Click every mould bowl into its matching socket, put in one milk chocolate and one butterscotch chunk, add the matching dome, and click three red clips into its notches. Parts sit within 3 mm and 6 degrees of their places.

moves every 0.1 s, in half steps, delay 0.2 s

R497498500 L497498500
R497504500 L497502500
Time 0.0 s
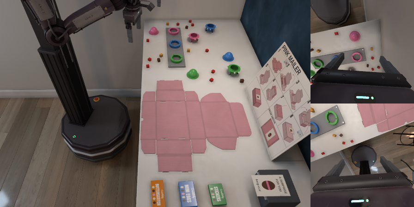C549 R473664502500600500473500404110e393640471 L507679616500600500527500596110e427640578

R499516498e503518500 L497516497e501518502
R497534497e503536500 L497532497e501536502
R497546497e501544502 L496544498e501544502
R499550498e498542501 L499550498e500542503
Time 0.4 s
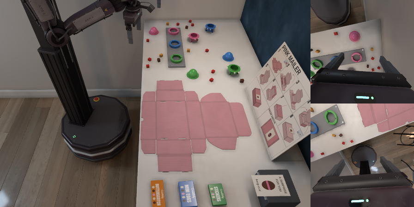C549 R473670502500600500473500404110e393644471 L507685616500600500527500596110e426644578

R497546500e500540500 L497548500e501540502
R496540498e503540500 L497538500e503540500
R496536498e503540500 L499534498e503540500
R496532498e504540502 L499530498e504540502
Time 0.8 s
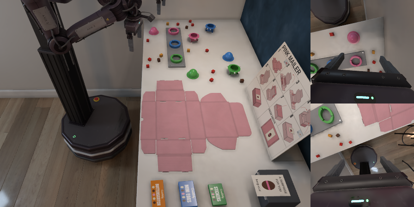C549 R473680502500600500473500404110e393653471 L507695616500600500527500596110e426653578

R499522498e507536505 L499520498e504536502
hold
hold
hold
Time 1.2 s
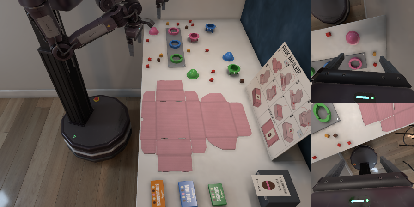C549 R473684502500600500473500404110e393660471 L507699616500600500527500596110e427660578

hold
hold
B501500499
B506500497
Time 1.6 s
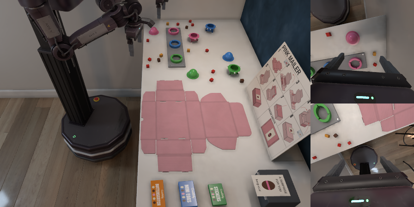C549 R473684502500600500473500404110e393660471 L507699616500600500527500596110e427660578

B513499494
B521498491
B529497488
B536497485
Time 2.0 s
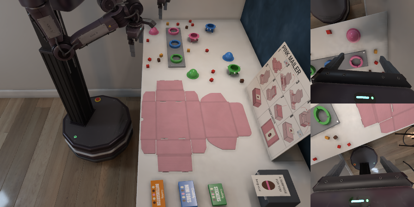C549 R477684499500600500471500404110e397660469 L513699612500600500529500596110e432660576

B541496482
B546496480
B549495479
B551495477
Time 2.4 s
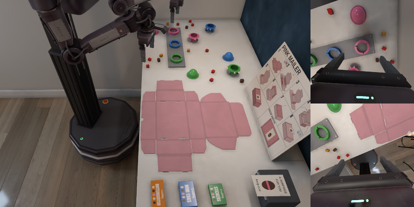C549 R493684487500600500466500406110e411660462 L534699599500600500534500594110e452660566

B553495476
B554495476
B553494477
B550495478
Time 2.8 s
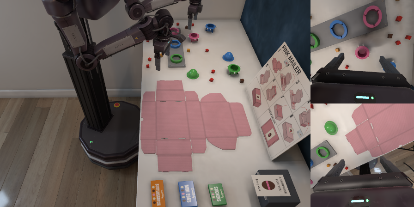C549 R513684468500600500459500409110e428660451 L564699576500600500541500591110e476660552

R494498499 B547496480
B543496481
B538496483
B532497486
